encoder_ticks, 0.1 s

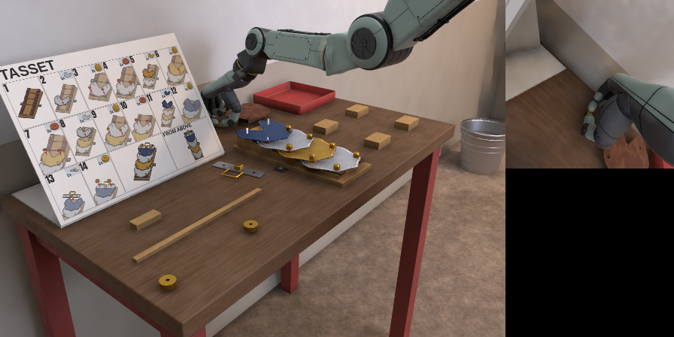R joints 1 40 47 15 -52 -25, 819 45 802, 0 0 -100, 95 32 0, 0, tips 22 40 129, 25 67 131, 8 53 85, -13 48 76. Torso joints 660. Base. Camera -190 783 1277, 69 -58 -43, -65 -76 -1
2060,2502,2580,2216,1455,1761,0,22,40,129,25,67,131,8,53,85,-13,48,76,660,0,0,2048

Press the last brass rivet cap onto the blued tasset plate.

2060,2496,2612,2211,1430,1768,0,23,46,127,25,62,128,8,53,83,-13,49,73,660,0,0,2048
